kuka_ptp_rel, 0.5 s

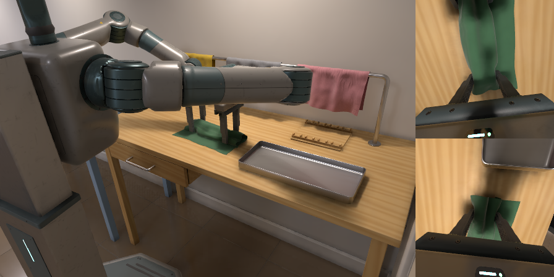R joints 78 49 -92 111 78 -83 -15, 553 -261 821, 0 0 -100, -98 21 0, 64. L joints 100 -2 -124 83 -73 57 -25, 592 -80 820, 0 0 -100, -98 21 0, 64. Torso joints 682. Base. Camera -428 -751 1419, 75 46 -48, 48 -87 -8

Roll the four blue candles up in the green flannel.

R: PTP_REL {A1 -0.18, A2 0.05, A3 -0.06, A4 0.37, A5 -0.22, A6 0.07, A7 0.35}
R: GRIP(60.0)
L: PTP_REL {A1 0.06, A2 0.02, A3 -0.11, A4 0.57, A5 -0.25, A6 -0.25, A7 0.55}
L: GRIP(60.0)
